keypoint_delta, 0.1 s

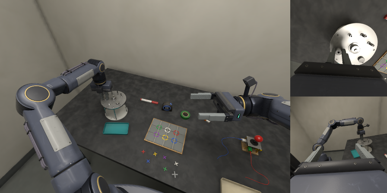R 182 341 309, -99 7 7, 9 22 97, 110. L -250 580 588, 0 100 0, 100 0 -8, 21. Camera 722, 0 70 72, 100 0 0

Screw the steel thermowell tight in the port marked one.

R500500500501500500501500500 L500501500510500499490500501
